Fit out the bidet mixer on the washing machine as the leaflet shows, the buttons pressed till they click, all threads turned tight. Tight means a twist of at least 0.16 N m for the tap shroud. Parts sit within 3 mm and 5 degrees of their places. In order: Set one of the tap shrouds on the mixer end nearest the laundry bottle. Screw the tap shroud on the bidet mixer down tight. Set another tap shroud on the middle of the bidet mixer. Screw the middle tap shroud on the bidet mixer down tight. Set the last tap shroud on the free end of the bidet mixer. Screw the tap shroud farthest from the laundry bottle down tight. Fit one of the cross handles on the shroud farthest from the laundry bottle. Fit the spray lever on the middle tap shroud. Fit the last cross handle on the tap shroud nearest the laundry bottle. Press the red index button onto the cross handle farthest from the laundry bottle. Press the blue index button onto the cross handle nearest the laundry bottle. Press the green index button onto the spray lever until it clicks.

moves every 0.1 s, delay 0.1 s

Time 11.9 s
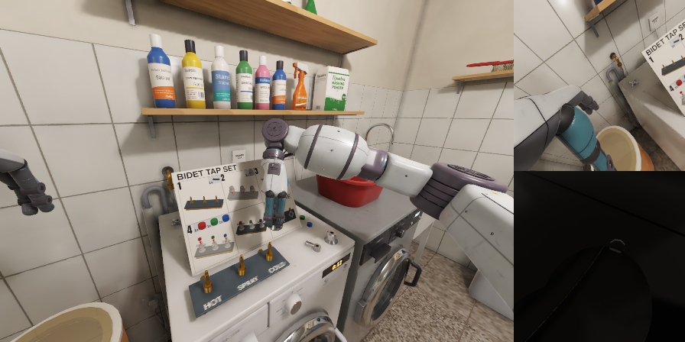C519 R514573356499600501483501401022t522535653i530578655m506577655e612544338 L402544308500600500542500409119t522514652i530370654m506370654e344536205 E475518

R487505484499489500500e485503507
R494504492e493500503
Re497500501
hold
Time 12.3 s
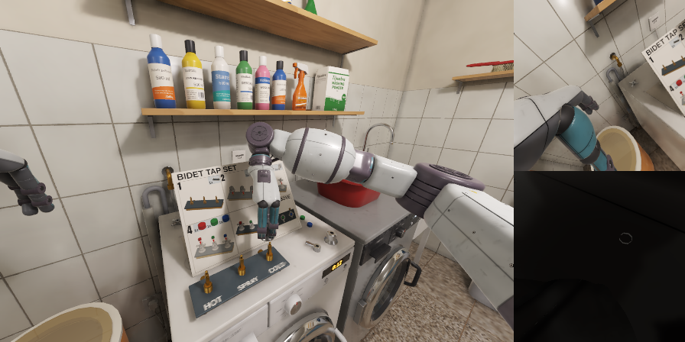C519 R509575350500600501497501400022t522535653i530578655m506577655e606545341 L402544308500600500542500409119t522514652i530370654m506370654e344536204 E475518

hold
R500500501499507500500
R500500502499516499500
R502500502500527499500e523497489
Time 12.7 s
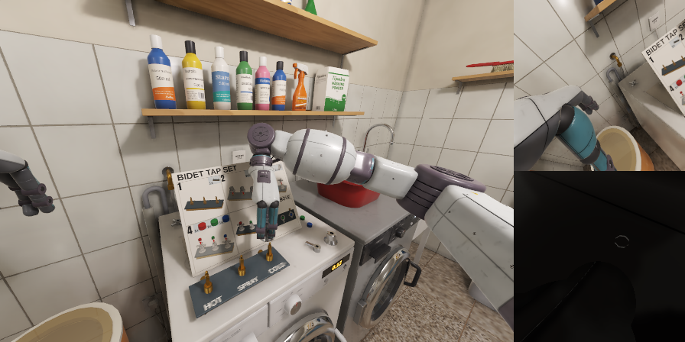C519 R509576350500600500490500401022t522535653i530578655m506577655e606546341 L402544308500600500542500409119t522514652i530370654m506370654e344536204 E475518

R502500502500535500500
R503499502500542501500
R502500503500546501500e544498474
R502499504500545501500
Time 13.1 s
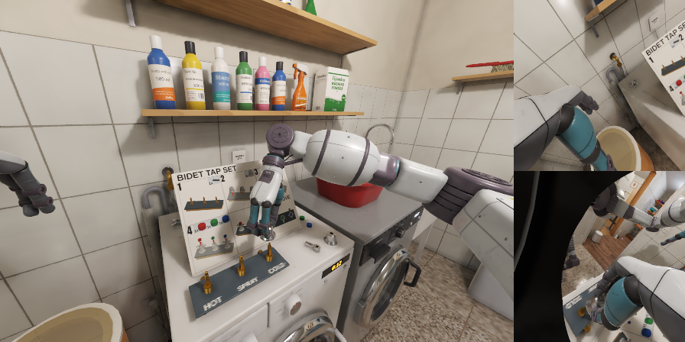C519 R510576351501600500440500420022t522535653i530578654m506577655e618545335 L402544308500600500542500409119t522514652i530370654m506370654e344536204 E475518

R502499503500540501500
R502499501501530501500
R501500501501520501500
R500500501500510501500
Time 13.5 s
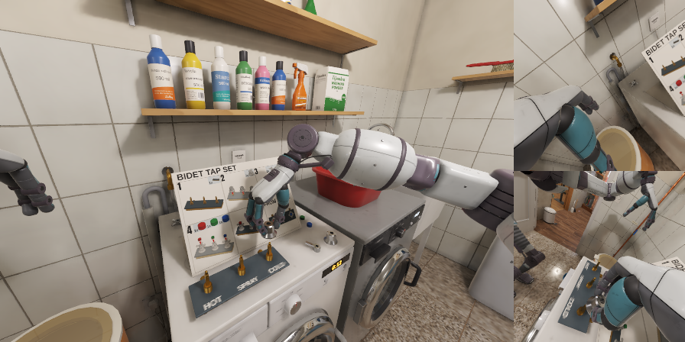C519 R510575352501600500408501461022t522535653i530578654m506577655e632544325 L402544308500600500542500409119t522514652i530370654m506370654e344536205 E475518

R500500501500503501500
hold
hold
R501505494501500501500
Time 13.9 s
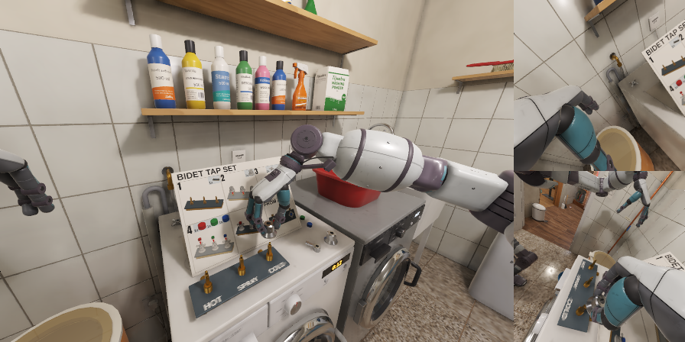C519 R510575353500600499406500466022t522535653i530578654m506577655e634544323 L402544308500600500542500409119t522514652i530370654m506370654e344536204 E475518

R502510489
R502516491
R501520496e503503497
R500524499e502504498
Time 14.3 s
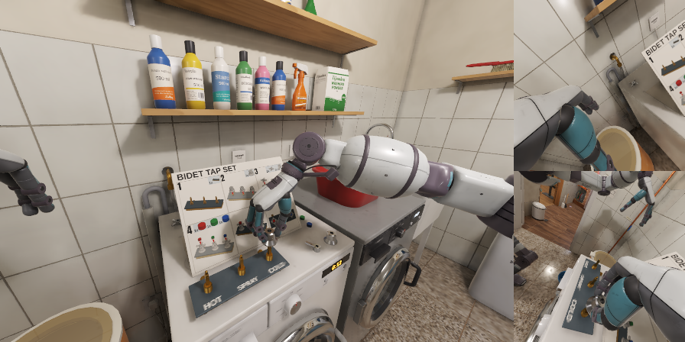C519 R511580350499600500406499466022t522535653i530578655m506577655e636546322 L402544308500600500542500409119t522514652i530370654m506370654e344536205 E475518

R500524500e502505498
R500522500e502505498
R500519500
R500515500
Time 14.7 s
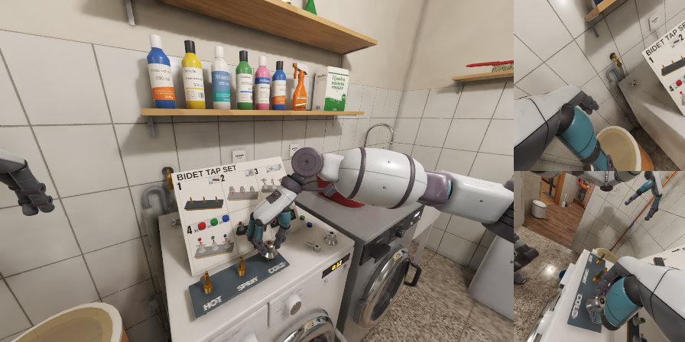C519 R511590350499600500406499466022t522535653i530578654m506576654e637548321 L402544308500600500542500409119t522514652i530370654m506370654e344536205 E475518

R499511500
R499505500
R500503500500501500500
R500503500500505499500
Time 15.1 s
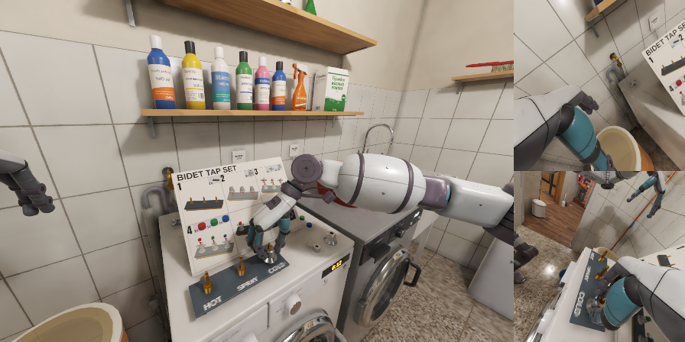C519 R511594350499600500406499466022t522534653i530577654m506576654e638549321 L402544308500600500542500409119t522514652i530370654m506370654e344536205 E475518

R500503500500511499500
R499503499500521499500
R499503499500530500500
R500504500499535500500
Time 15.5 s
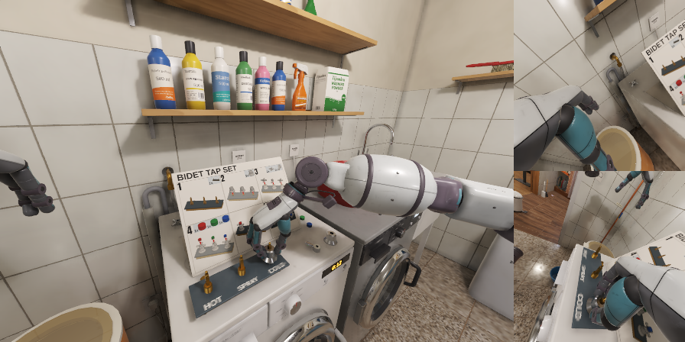C519 R511594349500600501401500488022t522534653i530577654m506575654e640549318 L402544308500600500542500409119t522514652i530370654m506370654e344536205 E475518

R499504500499537500500e512495488
R499504499500538499500t504524493m501494498
R499504499500538499500
R499504499500538500500
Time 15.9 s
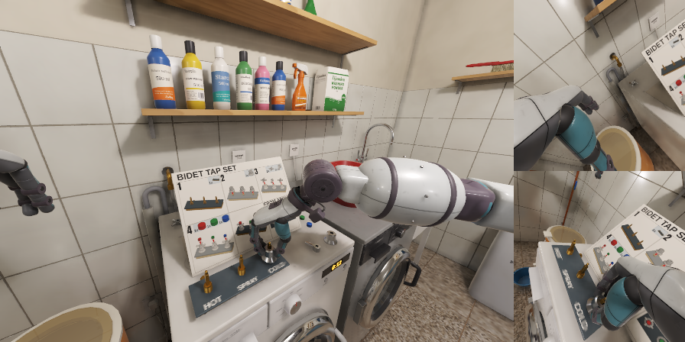C519 R510593350500600501409500541022t521534653i530577654m506576654e645547313 L402544308500600500542500409119t522514652i530370654m506370654e344536205 E475518

R499504499500540500500
R498504499499542500500
R498505500499545499500
R498505500499548499500
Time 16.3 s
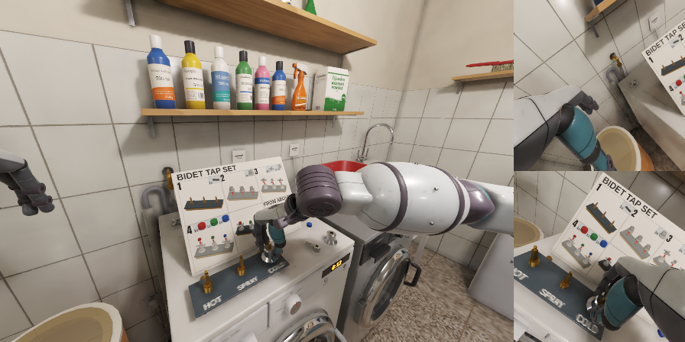C519 R510593350499600500448499585022t521534653i530577654m506577654e642547317 L402544308500600500542500409119t522514652i530370654m506370654e344536205 E475518

R498505500500550499500t503523493e451498539
R498504500500551499500e444497540
R497504500499548498500e442494537
R498504501499542498500e450488529
